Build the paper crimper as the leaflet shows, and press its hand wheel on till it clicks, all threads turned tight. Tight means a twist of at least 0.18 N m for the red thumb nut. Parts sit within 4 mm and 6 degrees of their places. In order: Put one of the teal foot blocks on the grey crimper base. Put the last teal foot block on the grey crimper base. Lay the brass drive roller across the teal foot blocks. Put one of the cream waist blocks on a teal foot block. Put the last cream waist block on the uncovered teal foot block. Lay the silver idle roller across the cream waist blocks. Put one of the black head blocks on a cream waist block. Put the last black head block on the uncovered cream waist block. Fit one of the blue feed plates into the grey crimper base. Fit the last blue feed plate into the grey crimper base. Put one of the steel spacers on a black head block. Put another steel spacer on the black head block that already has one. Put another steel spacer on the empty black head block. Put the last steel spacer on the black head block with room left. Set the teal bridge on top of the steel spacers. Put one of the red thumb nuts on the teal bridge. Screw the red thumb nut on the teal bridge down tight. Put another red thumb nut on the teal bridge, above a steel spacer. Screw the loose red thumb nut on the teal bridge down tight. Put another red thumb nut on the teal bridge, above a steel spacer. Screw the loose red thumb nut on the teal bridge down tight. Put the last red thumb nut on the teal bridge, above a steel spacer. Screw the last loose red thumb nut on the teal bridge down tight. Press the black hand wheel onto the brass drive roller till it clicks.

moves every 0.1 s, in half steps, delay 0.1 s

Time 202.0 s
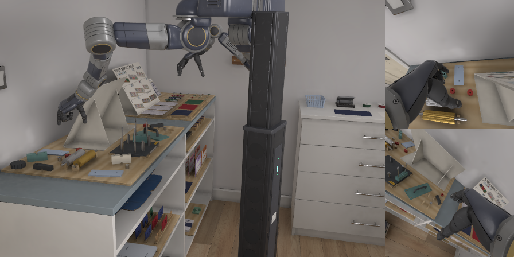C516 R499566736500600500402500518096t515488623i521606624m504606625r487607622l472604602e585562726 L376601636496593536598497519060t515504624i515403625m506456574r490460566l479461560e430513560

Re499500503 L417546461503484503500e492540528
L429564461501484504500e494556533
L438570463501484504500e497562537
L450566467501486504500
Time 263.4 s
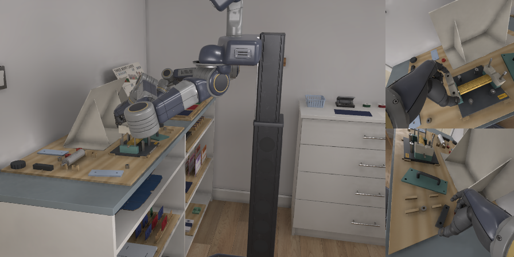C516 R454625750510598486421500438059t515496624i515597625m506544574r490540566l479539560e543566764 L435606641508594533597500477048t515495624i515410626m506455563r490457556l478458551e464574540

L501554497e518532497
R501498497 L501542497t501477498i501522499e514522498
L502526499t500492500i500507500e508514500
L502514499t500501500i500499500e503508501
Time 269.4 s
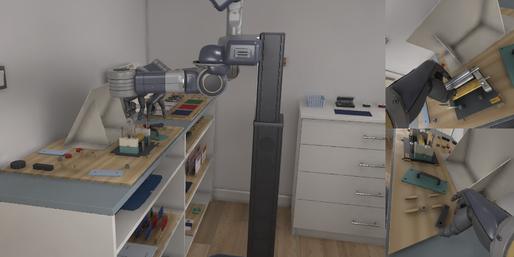C516 R454625750510598486421500438059t515496624i515597625m506544574r490540566l479539560e543566764 L439604660500600500598500478014t516474624i515434625m507455563r490457556l478458551e443553578

L501534497t502478493i503523492e501518497
L501516497t502477493e501506502
L501506497t502478493i504522492
hold
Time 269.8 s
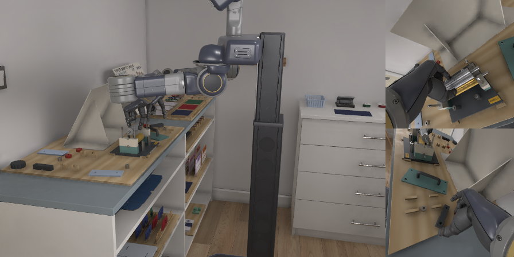C516 R454625750510598486421500438059t515496624i515597625m506544574r490540566l479539560e543567764 L439613660500600500598500478015t516474624i515434625m507455563r490457556l478458551e443557578

L503496497
Lt502476492i503524491
Lt503473491i504527490
L503498495502500499500
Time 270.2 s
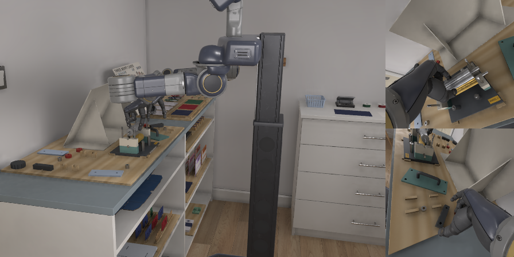C516 R454625750510598486421500438059t515496624i515597625m506544574r490540566l479539560e543567764 L439613660500600500597500478014t516474624i515434625m507455563r490457556l478458551e443557578

L502498493i505526490
L502498493503502501500t502475492i504525491
L503500495
L503506495
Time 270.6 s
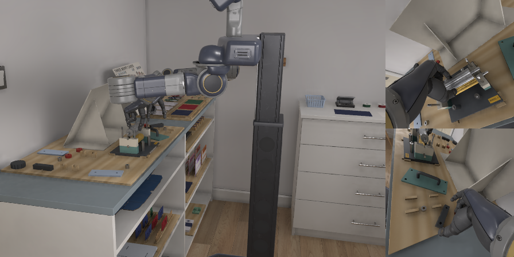C516 R454625750510598486421500438059t515496624i515597625m506544574r490540566l479539560e543567764 L440613659500600501597500477014t516474624i516434625m507455563r490457556l478458551e443558577

L501508497
L501508497t502477493i504523492
L502508499
L501508497i504522492
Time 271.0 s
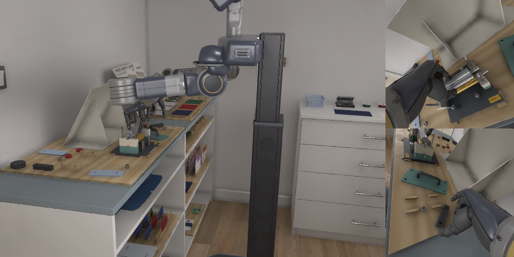C516 R454625750510598486421500438059t515496624i515597625m506544574r490540566l479539560e543567764 L439615659500600501597500477014t516474624i515434625m507455563r490457556l478458551e444559577

L501508497
L501510497
L501512497t502474491i504524491
Lt502472490i504526490
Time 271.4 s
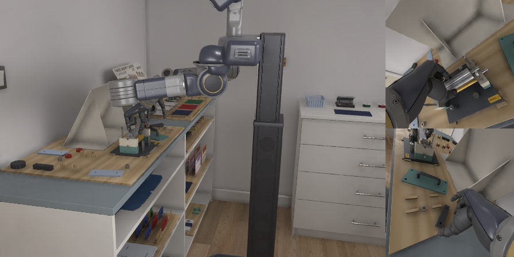C516 R454625750510598486421500438059t515496624i515597625m506544574r490540566l479539560e543567764 L440617659500600501597501477015t516474624i515434625m507455563r490457556l478458551e444560577

Li504527490
Lt502471490i505528489
hold
L501500497t502479494i504521493
Lt500493498i500507498
Lt500501500i499499500
L501498497t500502500i499498500
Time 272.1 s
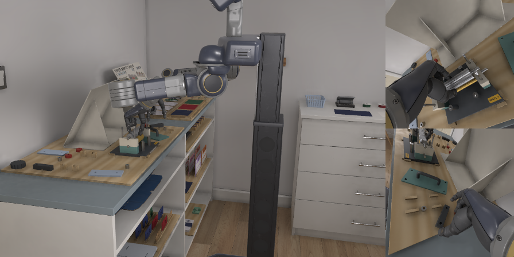C516 R454625750510598486421500438059t515496624i515597625m506544574r490540566l479539560e543567764 L440618659500600501597500477015t515474624i516434625m507455563r490457556l478458551e444561577

Lt500503500i500497500
Lt500504500i500496500
Lt500505500i500495500m500501505r500502504l500501504
Lt500503500m500502507r500501503l500501503
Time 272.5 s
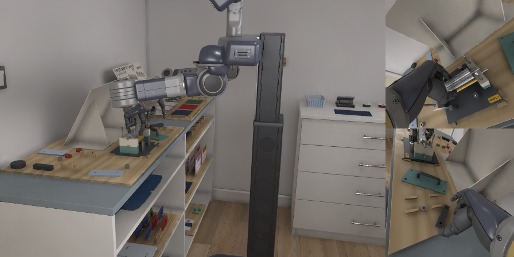C516 R454625750510598486421500438059t515496624i515597625m506544574r490540566l479539560e543567764 L439618659500600501597500477020t515478624i515430625m507455563r490457556l478458551e444561577

Lt500501500m500502507r500502507l501502505
Lm500500506r500500504l500500503
Lr500500504l500499503
Lm500499503r500500502l500500502
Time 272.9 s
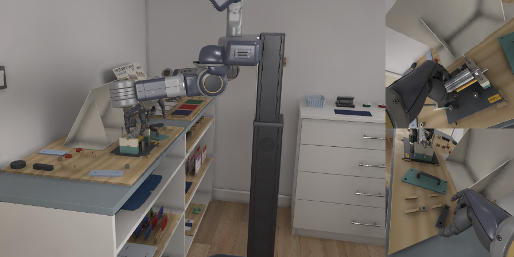C516 R454625750510598486421500438059t515496624i515597625m506544574r490540566l479539560e543567764 L439618659500600501597500477024t515481624i515426625m507458570r490459561l478460555e444561577

Lr500500502
hold
Lr500500502l501500501
Lr500501501
L499492496r500501501
L496482493l500501501
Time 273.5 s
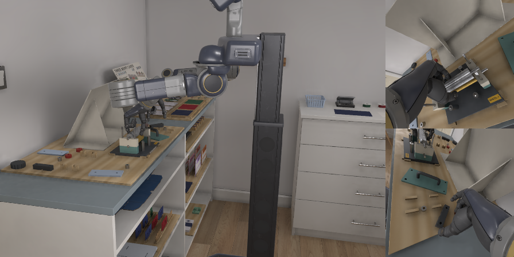C516 R454625750510598486421500438059t515496624i515597625m506544574r490540566l479539560e543567764 L439618659500600501597500477024t515480624i515426625m507457574r490459566l479460558e444561577

L484460482502500499500e502476474
L468440470e505466456
L452424458504500499500e512462444
L441420451506500498500e517462434
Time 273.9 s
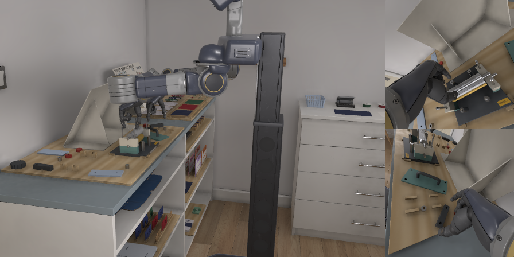C516 R454625750510598486421500438059t515496624i515597625m506544574r490540566l479539560e543566764 L434608655500600502597500477024t515480624i515426625m507457574r490460566l478461559e444556571

L430438444506500498500
L424468438506502498500t500504500i500496500
L419504433t500513500i500487500
L414532430504500501500t500520500i500480500e532530442
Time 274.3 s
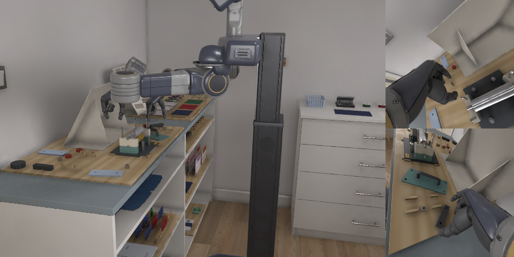C516 R454625750510598486421500438059t515496624i515597625m506544574r490540566l479539560e543567764 L420598645502600506597500476025t515481624i515425625m507457574r490460566l478461559e449551556

L411546429506500500500t500519500i500482500e532530448
L410550427506500498500e528534462
L410552427506500498500e523538474
L411550429504500501500e516532485
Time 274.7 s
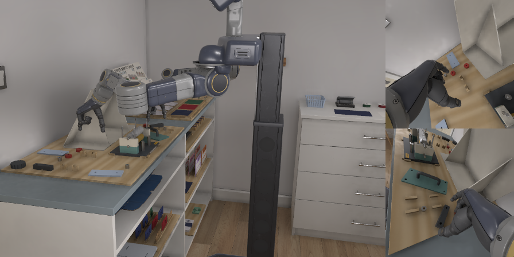C516 R454625750510598486421500438059t515496624i515597625m506544574r490540566l479539560e543567764 L400606630503599510597499476057t515502624i515404626m507456574r490460566l478461559e456558545

L413550429504500501500e509532495
L411548429506500500500e505532503
L414542430506500500500e496528514
L417536434504500501500e489524524
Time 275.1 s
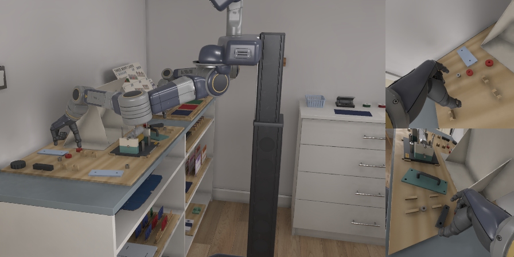C516 R454625750510598486421500438059t515496624i515597625m506544574r490540566l479539560e543566764 L378619612504599514597499476059t515504624i515403626m507456574r490460566l478461559e459565543

L428528443503500501500
L442520453503500501500
L461512470503500501500
L480506483
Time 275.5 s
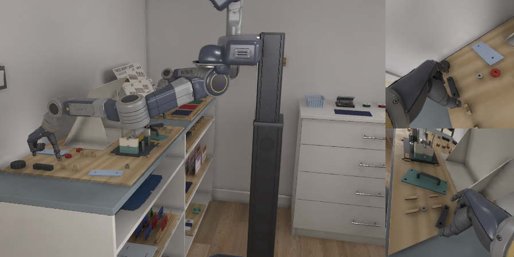C516 R454625750510599486421500438059t515496624i515597625m506544574r490540566l479539560e543566764 L363624600504599517597500476059t515504624i515403626m507456574r490460566l478461559e456569549

hold
L499498498500500500500
L502498499
hold
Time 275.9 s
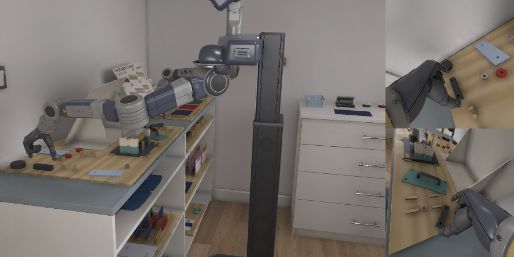C516 R454625750510599486421500438059t515496624i515597625m506544574r490540566l479539560e543566764 L361625599505598517597500475059t515504624i515403626m507456574r490460566l478461559e455570551

hold
hold
L502510499
L504522499
L503532497
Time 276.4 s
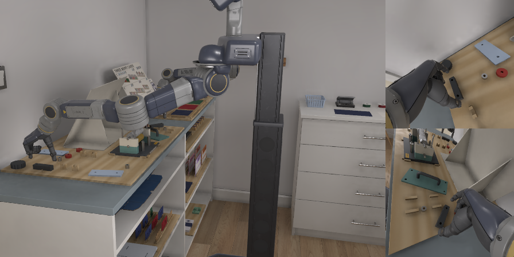C516 R454625750510598486421500438059t515496624i515597625m506544574r490540566l479539560e543566764 L361627599505598517597500475059t515504624i515403626m507456574r490460566l478461559e455571551

L501536497t500495500i500504500
L502528499i500510500
L504514499t500495500i500504500
L504504499t500495500i500504500
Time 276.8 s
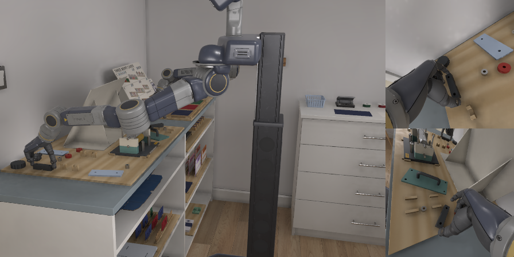C516 R454625750510598486421500438059t515496624i515597625m506544574r490540566l479539560e543566764 L361633599505598517597500475053t515500624i515408626m507456574r490460566l478461559e455574552

Lt500493500i501505500
Lt501480500i502521499m500500498r500500498l501500498
Lt502466497i503535496m500500497r500500497
Lt502464496i503536495m500500497l501499497
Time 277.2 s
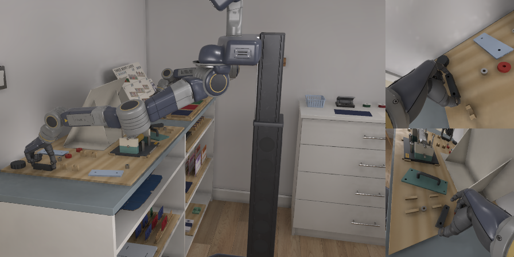C516 R454625750510598486421500438059t515496624i515597625m506544574r490540566l479539560e543566764 L361634599504598517597500475048t515497624i515411625m507456573r490460565l479461558e456575552

L504492501t502465496i503534495m500500497r500500497
L509482503t502467497i502531496m500500497r500500497l501500498e501486491
L524464511t502469497i501529496m500500497r500500497l500500498
L542448520t502471497i501528497m500500497r500500497l500500498
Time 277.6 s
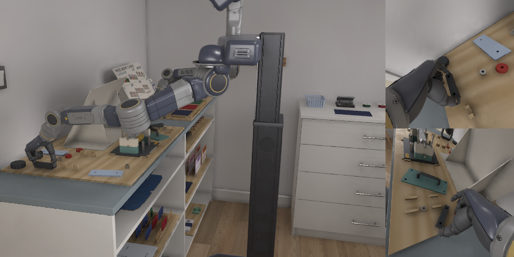C516 R454625750511598486421500438059t515496624i515597625m506544574r490540566l479539560e543566764 L362632600504598517597500475048t515497624i516412626m507456569r490460562l479460556e456574551

L563436533i502527497m500500497l500500498
L578432543t502473498i502526498m500500497r500499497l500499498e519468461
L591436549t502474498i502525498m500500497l500499498e517464466
L596444552500498500500t502476498i502523498r500499498l500499498e514468472
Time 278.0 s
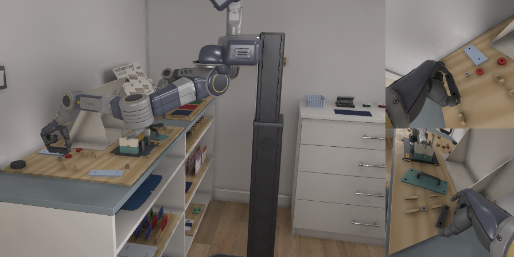C516 R454625750510598486421500438059t515496624i515597625m506544574r490540566l479539560e543566764 L377618608504599517597501476048t515497624i515412625m507456565r490460558l479460553e460568542

L599450555m500499498r500499498e511472480
L599454557t501477499l500499499e503474491
L599454555t500478499i501522499r499499499e497476499
L599454555501500497500t500479499i501520499r499498499e492478507
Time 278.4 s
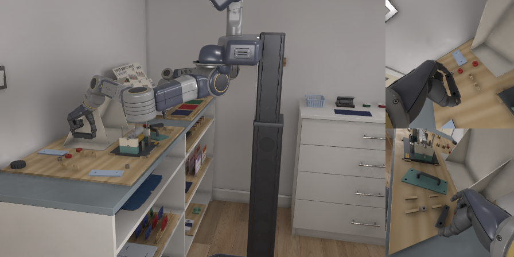C516 R454625750510598486421500438059t515496624i515597625m506544574r490540566l479539560e543566764 L398607620503599517597501477048t516497624i515412625m507455563r490459556l478459551e463561537

L601458557e486476510
L599464557499500498500
L594482554
L589498550
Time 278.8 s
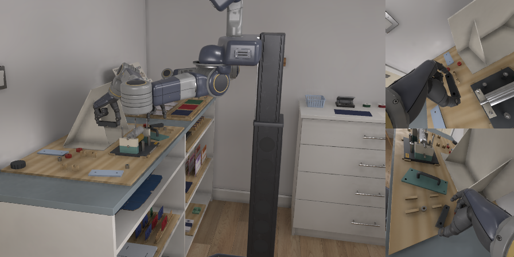C516 R454625750510598486421500438059t515496624i515597625m506544574r490540566l479539560e543567764 L419599632503599517597501477048t515497624i515412625m507455563r490457556l478458551e460556539

L573510540e475500533
L556514531500498500500e477500532
L537510518
L519506509
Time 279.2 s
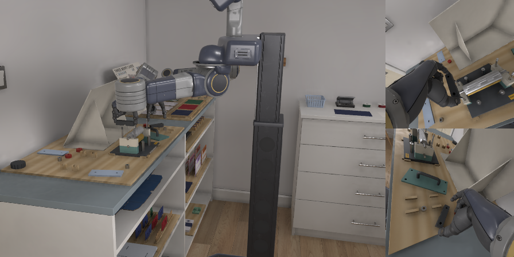C516 R454625750510598486421500438059t515496624i515597625m506544574r490540566l479539560e543567764 L434601641503599517598501478048t515497624i515412625m507455563r490457556l478458551e455556546

L509502501
L504500499
hold
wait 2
L501502497502502499500
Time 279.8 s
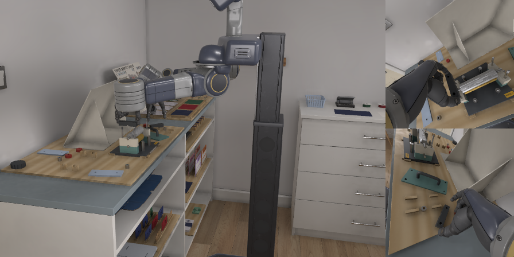C516 R454625750510598486421500438059t515496624i515597625m506544574r490540566l479539560e543566764 L435602641503599517598500478048t515497624i515412625m507455563r490457556l478458551e454556548

L503506497
L503508497
L501510497
L501510497
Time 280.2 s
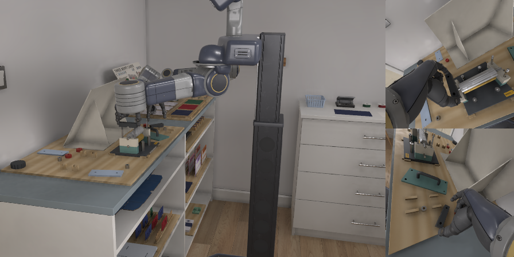C516 R454625750510598486421500438059t515496624i515597625m506544574r490540566l479539560e543566764 L435603641504598517597500477048t515497624i515412625m507455563r490457556l478458551e454557547

L501510497
L501510497
L501510497
L502510499
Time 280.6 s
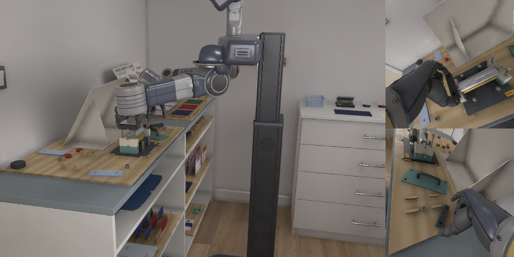C516 R454625750510598486421500438059t515496624i515597625m506544574r490540566l479539560e543566764 L435606641504598517597500477048t515497624i515412625m507455563r490457556l478458551e455559547

L502506499
hold
L501500497
hold
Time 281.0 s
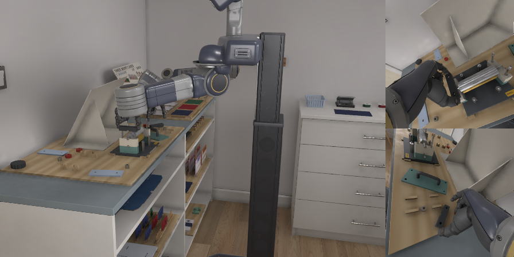C516 R454625750510598486421500438059t515496624i515597625m506544574r490540566l479539560e543566764 L435607641504598517597500477048t515497624i515412625m507455563r490457556l478458551e455560547

Lt501480500i501520499
L503504497
L504516499e500504500
L502526499t502476498i502523498e501508502
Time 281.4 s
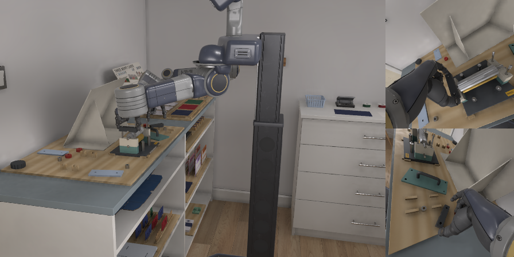C516 R454625750510598486421500438059t515496624i515597625m506544574r490540566l479539560e543566764 L435608641504598517597500477049t515497624i515412625m507455563r490457556l478458551e455560547

L501532497t502472498i502527497
L501530497t501486500i501514500
L501520497t499500500i500499500
L501508497t499502500i500498500
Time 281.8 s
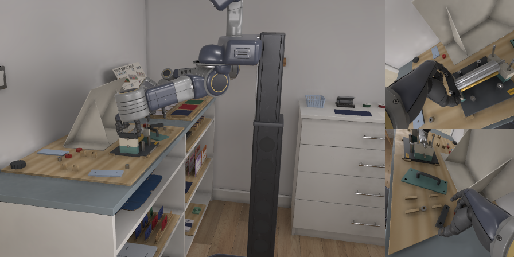C516 R454625750510598486421500438059t515496624i515597625m506544574r490540566l479539560e543566764 L435614641504598517597500477048t516497624i515412625m507455563r490457556l478458551e456563547

Lt500503500i500497500
Lt500503500i500497500
Lt500504500i500495500m500501503r500501502l500501501
Lt500502500m500501506r501503503l501503503
Lt500501500r500501505l500501504
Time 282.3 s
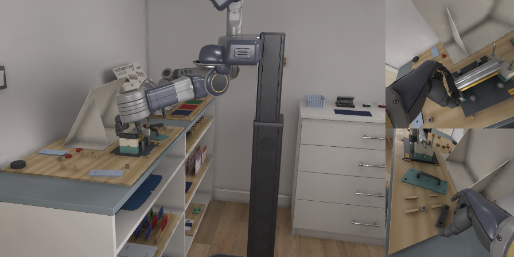C516 R454625750510598486421500438059t515496624i515597625m506544574r490540566l479539560e543566764 L435615641504598517597500477055t515501624i515408625m507455563r490457556l478458551e456564547

R503504497 Lm500500506r500501504l500501503
R503514495500502500500 L502494499m500500506r500499505l500499504
R501526496 L501486497r500501505l501501504
R501536496 L501474497r500501504l501501504
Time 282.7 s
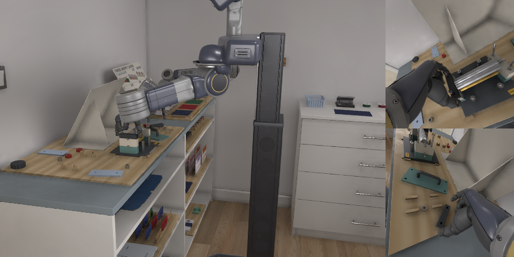C516 R454627750510598486421500439059t515496624i515597625m506544574r490540566l479539560e543567764 L435615641504598517597500477058t515503624i514404625m507457571r490459562l478460555e456564547

R501532497t500506500i500494500 L500470492500504500500r500500502
R502520499 L498470482498512501500r500500501
R501508497t500506500i500495500 L494480466498522501500e529470458
Rt500506500i500495500 L491494450496534501500
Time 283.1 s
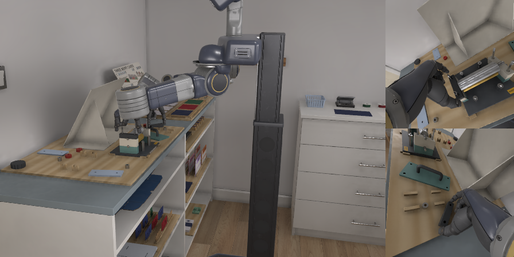C516 R454633750511598486421500439054t515499624i515594625m506544574r490540566l479539560e542571763 L435610640504598517597500475058t515503624i514404625m507456574r490460565l479461559e457561544

Rt500511501i501489501m500500499r500500499l500500499 L487506439494542502500
Rt501525499i502475499m500500497r500500497l500500498 L486512433495544504500
R502498499t502538495i503463495l501500497 L486514433497546503500
Rm500500497r500500497 L486516433497548503500
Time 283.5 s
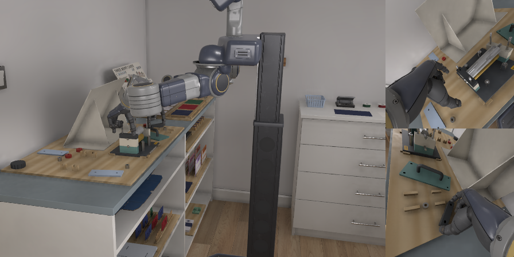C516 R454634749510598486421500439048t515504625i515590626m506544573r490540565l479539559e542572763 L432610627507599511585500447058t515503624i514404625m507456574r490460566l479461559e469556530

Rm500500497r500500497l501501497 L486516433495548506500
Rt503534495i503466495m500500497r500500497 L485514431495546506500
Rt502532496i502468496m500500497r500500497l500500498 L486516433497546505500
Rt502529497i502470497m500500497r500500497l500500498 L486516435497548505500e524528490
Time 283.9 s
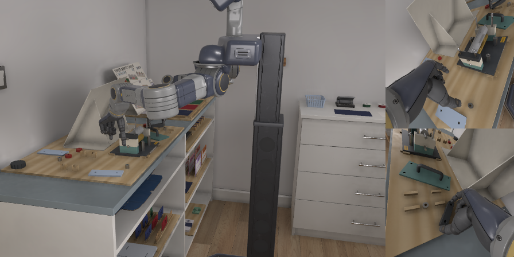C516 R454634749510598486421500439046t515505625i515589625m506544569r490540561l479540555e542572763 L428613613507600505561500421058t515503624i514404625m507456574r490460566l479461559e481556522

Rt502526498i502473498m500500497l500500498 L488520441497548505500
Rt502524498i502475498m500500497r500501497l500501498 L490528447497546505500
Rt501523498i501476498m500500497l500501498 L492536452498544507500
Rt501524498m500501498 L493540458498542507500
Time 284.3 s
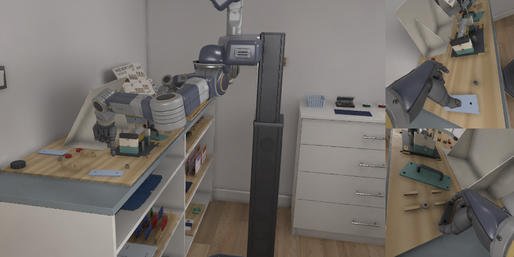C516 R454634749510598486421500439047t515505625i515589626m506544565r490540558l479540553e542572763 L425618599505600502530501405058t515503624i514404625m507456574r490460566l479461559e485564521

Rr499501499l500501499 L495538464497536505500
Rt501523499i502477499m500501499 L496532472497530505500e486512510
Rt501521499i502479499r499502499 L498524480499522503500e488506508
L500514487499514503500e490506507
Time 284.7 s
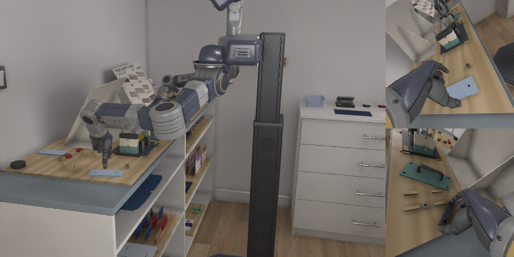C516 R454634749510598486421500439047t516505624i514589625m506545563r490541556l478541551e542572763 L423626592501600501506501400058t515503624i514404625m507456574r490460566l479461559e484570523

Rt501523499i502478499 L500506494501508502500e493502504
Ri502477499 L501502497500502500500e496498501
hold
Rt501525498i502476498
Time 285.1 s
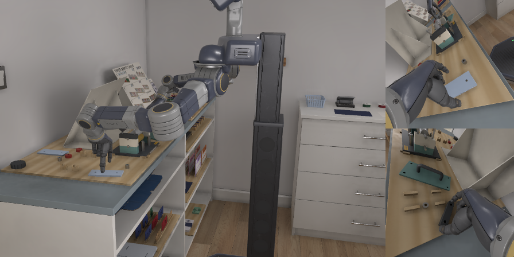C516 R454634749510598486421500439048t515504624i515589625m506545562r490543556l478541551e542572763 L423629590500600501496501400058t515503624i514404625m507456574r490460566l479461559e483570524

Rt501526498i502474498 L499498498
Rt501527498
Rt501526498
Ri501475498 Li501499500
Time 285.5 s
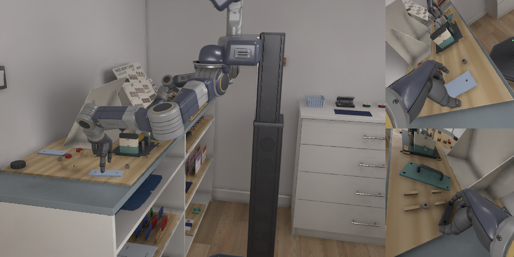C516 R454634749510598486421500439048t515504624i515589625m506545562r490543556l478541551e542572763 L423629590500600500496500400058t515503624i514404625m507456574r490460566l479461559e483570524

Lt500502500i501497500
Lt500506499i501494499
Lt500508499i500492499
Lt500507499
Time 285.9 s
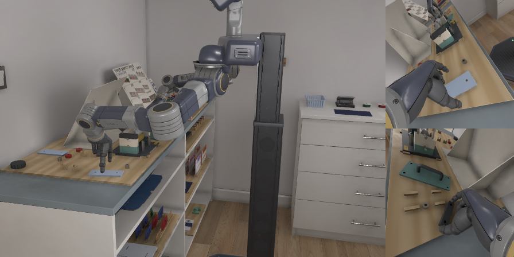C516 R454634749510598486421500439048t515504624i515589625m506545562r490543556l478541551e542572763 L423629590500600500496500400063t515506624i515400625m507456574r490460566l479461559e483570524

Li500496499
Lt500502500
hold
hold
hold
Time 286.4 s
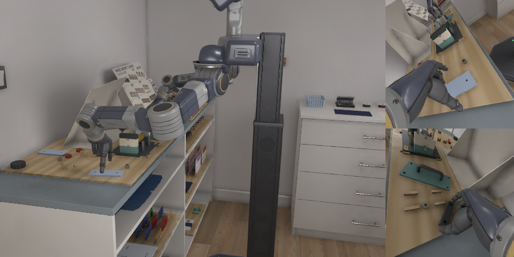C516 R454634749510598486421500439048t515504624i515589625m506545562r490543556l478541551e542572763 L423629590500600500496500400072t515513623i515394624m507456574r490460566l479461559e483570524

hold
Lt500497501i500503501
R501494497500502500500t501524498i502476498 Lt500489502i500515502
R501486491500504500500e501486504 Lt500487501i500517498
R499474475500508500500 Lt500488500i500514495
R497466455500514500500i502477499 Lt500491496i500508491
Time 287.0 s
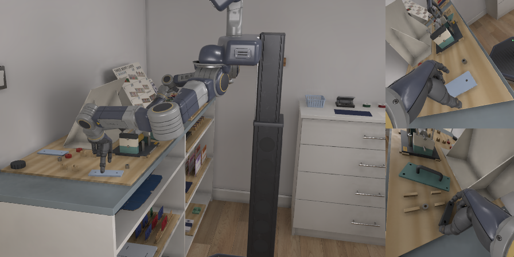C516 R454632749510598486420500440048t515504624i515589625m506545562r490543556l478541551e543570763 L423629590500600500496500400056t515503625i515408625m507456574r490460566l479461559e483570524

R494458433500522500500t501523499i502478499 Lt500491490i500504492
R491452417500530500500t500522499i501479499e509456508 Lt500495493i500503494
R489446409500532500500t501522499e501442510 Lt499498495
R490444407500532500500t501523499i501478499e488430510 Lt500498499i500502500
